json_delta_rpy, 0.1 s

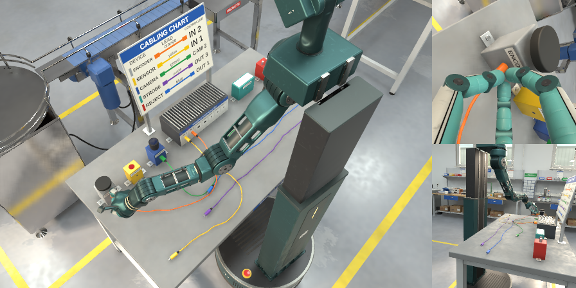R 326 556 71, 76 13 -64, 46 -80 38, 5, tips 0 -8 150, 10 6 153, -11 6 152. Base. Camera -405 633 1311, 46 -35 -82, -61 -79 0

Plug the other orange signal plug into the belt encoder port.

{"arm": {"position": {"x": -13.7, "y": -2.8, "z": 13.0}, "rotation": {"roll": -0.1, "pitch": 0.7, "yaw": 2.6}, "grip": 0.12, "thumb": {"thumb_x": 0.0, "thumb_y": -7.7, "thumb_z": 0.8}, "index": {"index_x": 6.4, "index_y": 3.2, "index_z": -1.0}, "middle": {"middle_x": -5.4, "middle_y": 3.2, "middle_z": 0.0}}}
